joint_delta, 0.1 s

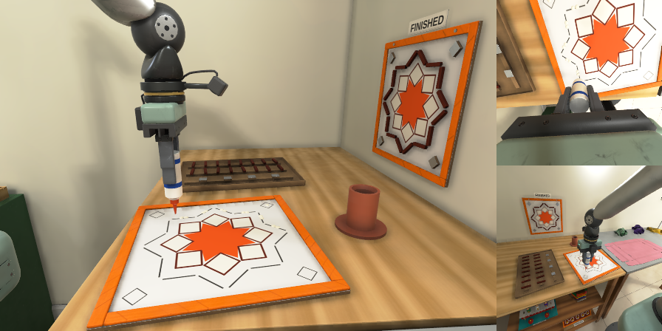R joints -45 14 -11 119 4 47 31, 382 238 872, 0 0 -100, 0 -100 0, 29. Torso joints 402. Base. Camera 492 -230 1024, 5 96 -29, 100 -5 -1

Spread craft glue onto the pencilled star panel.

R463483515526492491556497 B500500500
